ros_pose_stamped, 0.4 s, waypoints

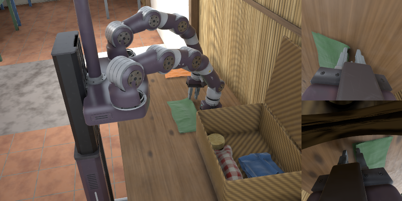R 443 81 28, -17 0 -98, -98 -3 17, 28. L 435 336 30, -18 0 -98, 98 2 -18, 28. Base. Camera 52 -1151 1011, 8 84 -54, 99 -14 -8
right_pose: {position: {x: 0.4427, y: 0.0807, z: 0.0280}, orientation: {x: 0.714, y: -0.694, z: -0.064, w: 0.060}}
right_gripper: {position: 0.0277}
left_pose: {position: {x: 0.4347, y: 0.3357, z: 0.0295}, orientation: {x: -0.697, y: -0.711, z: 0.065, w: 0.064}}
left_gripper: {position: 0.0275}
base: {forward: 0.0000, left: 0.0000, turn_left: 0.000}

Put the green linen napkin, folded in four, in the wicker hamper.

right_pose: {position: {x: 0.4545, y: 0.0804, z: 0.0382}, orientation: {x: 0.717, y: -0.696, z: -0.030, w: 0.026}}
right_gripper: {position: 0.0328}
left_pose: {position: {x: 0.4451, y: 0.3356, z: 0.0388}, orientation: {x: -0.700, y: -0.713, z: 0.032, w: 0.030}}
left_gripper: {position: 0.0326}
base: {forward: -0.0002, left: -0.0005, turn_left: 0.000}
